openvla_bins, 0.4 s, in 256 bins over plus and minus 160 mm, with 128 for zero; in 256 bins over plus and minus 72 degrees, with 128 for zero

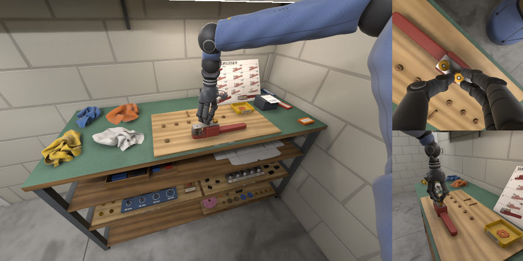R 60 -57 747, 0 79 61, -60 49 -63, 11, tips 0 -18 177, 15 16 178, -15 16 178. Camera 511, 0 -80 -60

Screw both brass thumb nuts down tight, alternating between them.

129 129 127 128 187 173 0 128 128 128 128 128 128 128 128 128
